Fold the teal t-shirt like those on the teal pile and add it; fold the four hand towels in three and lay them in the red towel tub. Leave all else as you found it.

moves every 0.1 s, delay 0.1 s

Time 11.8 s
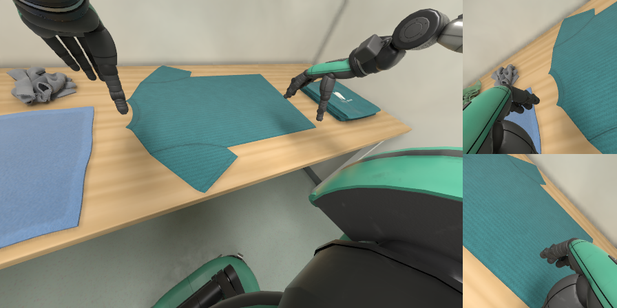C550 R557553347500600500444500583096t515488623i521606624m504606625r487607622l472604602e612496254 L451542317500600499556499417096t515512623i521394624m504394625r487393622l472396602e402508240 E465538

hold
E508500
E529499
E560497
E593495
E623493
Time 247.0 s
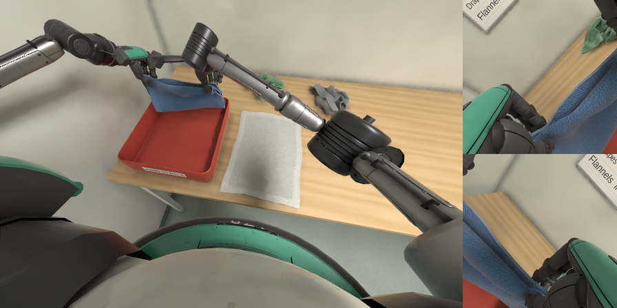C559 R484581369504598517495483598007t516530625i522552626m504552626r487548622l472549609e552558289 L436582378504599516454516413006t517468625i520447626m504448626r487452622l473451609e378538277 E513556

hold
hold
hold
hold
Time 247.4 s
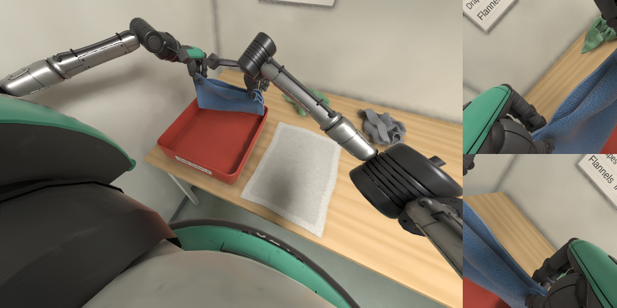C557 R514581368507598516517483597007t516530625i522552626m504552626r487548622l472549609e563558275 L470583387507599515436516425006t517468625i520447626m504448626r487452622l473451609e391539302 E525554

hold
hold
hold
hold
R500500502 L500499502
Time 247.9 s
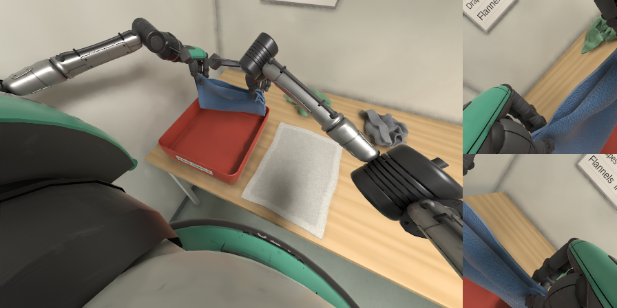C557 R515581368507598516518483597007t516530625i522552626m504552626r487548622l472549609e563559275 L470583388508599515435516426006t517468625i520447626m504448626r487452622l473451609e391539303 E526554

R501500506e500492503 L501500506
R502500511e500485507 L502500512
R503501516e498482508 L502502517
R503503521e493481509 L502504522
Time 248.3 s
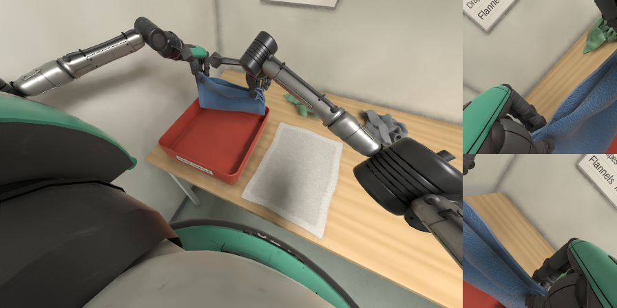C557 R515582372508598516518483597007t516530625i522552626m504552626r487548622l472549609e563554277 L471583392508599515435516426006t517468625i520447626m504448626r487452622l473451609e394542306 E526554

R503504524500501500500e489480509 L502504524
R504507523e488482508 L503508523
R505511521e487486506 L504512521501501500500
R506516516e490490503 L505517517
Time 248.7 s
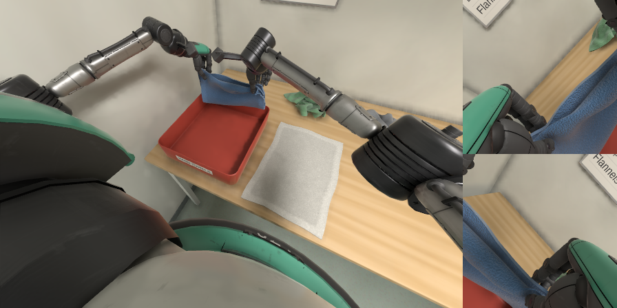C557 R516584381508599515519484597007t516530625i522552626m504552626r487548622l472549609e559548279 L472586400508599515435516426006t517468625i520447626m504448626r487452622l473451609e399546309 E526554

R505520511e491495502 L504521512
R504524508e492499501 L503524508
R503525506e491503500 L502525506
R503525505 L501526505
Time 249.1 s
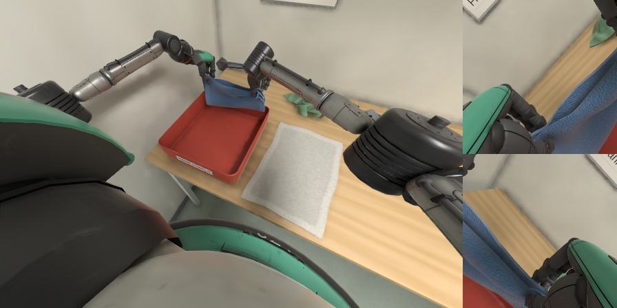C557 R518593385508599515519484597007t516530625i522552626m504552626r487548622l472549609e555545281 L474595406508599515434517426006t517468625i520447626m504448626r487452622l473451609e405551313 E526554

R502525503 L501525504
R502527501 L500526501
R500527498 L499526499
R498526494 L497525495
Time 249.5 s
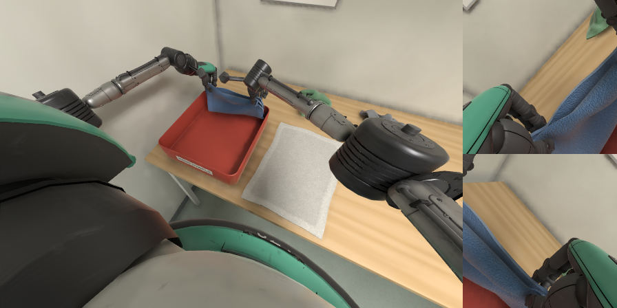C557 R518604387508599515519484597007t516530625i522552626m504552626r487548622l472549609e550548280 L475606407508599515434517426006t517468625i520447626m504448626r487452622l473451609e408555313 E526554

R496524490 L495524491
R495523487 L493521488
R494522486501500499500 L493520486501499500500
R493521484502500499500 L492520484502499499500
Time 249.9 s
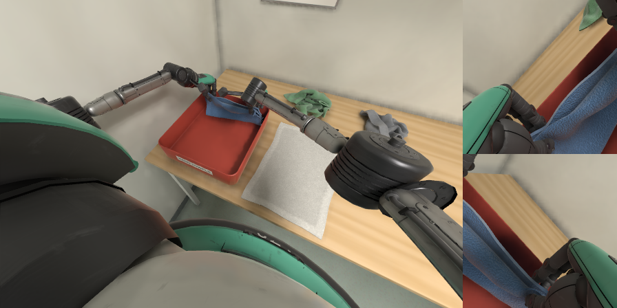C557 R517614383508598516519483597007t516530625i522552626m504552626r487548622l472549609e550554278 L473616403508598516435517426006t517468625i520447626m504448626r487452622l473451609e406558310 E526554

R492520482 L491519483502500499500
R492518481502500499500 L491517481
R491517481502500499500 L490516481502500499500
R492516480502500499500 L490516481503500499500
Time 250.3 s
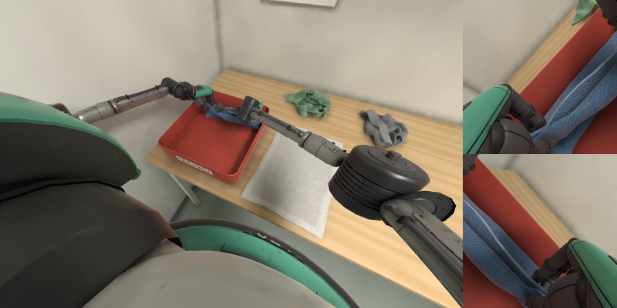C557 R513622376509598519518480596007t516530625i522552626m504552626r487548622l472549609e554559276 L469624396509598518435519427006t517468625i520447626m504448626r487452622l473451609e401558306 E526554

R491515480503500498500 L490515481504500498500
R492514481503500498500 L491513481504500498500
R492512484503500498500 L491511483503500499500
R495508488502500499500e502512493 L494507487502500499500
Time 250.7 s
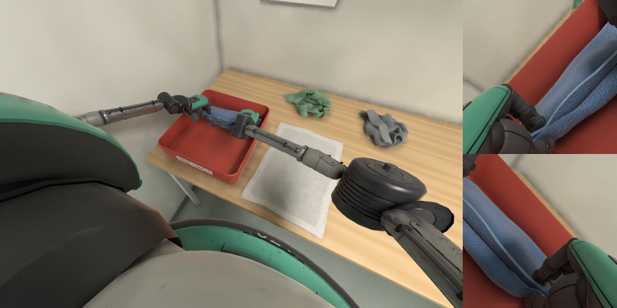C557 R509628368511597523518476595007t516530625i522552626m504552626r487548622l472549609e556565273 L465630388511597523436525428006t517468625i520447626m504448626r487452622l473451609e396557301 E526554

R497504492501500499500e501510494 L496504492
R499502496
hold
R501501500500500500500
